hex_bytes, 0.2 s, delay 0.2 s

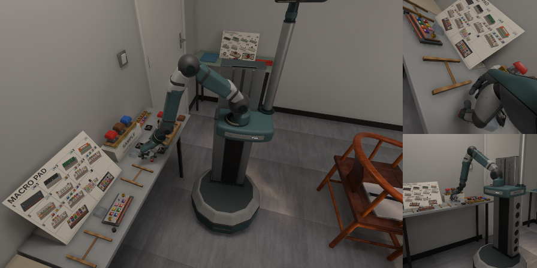R -299 899 816, -5 100 -3, -98 -5 -17, 8, tips 17 31 107, 18 63 107, 6 43 74. Base. Camera 1691, 0 65 76, 100 -1 0

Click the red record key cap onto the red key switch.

800800800800800800EAE800800800800800800800800800793800801
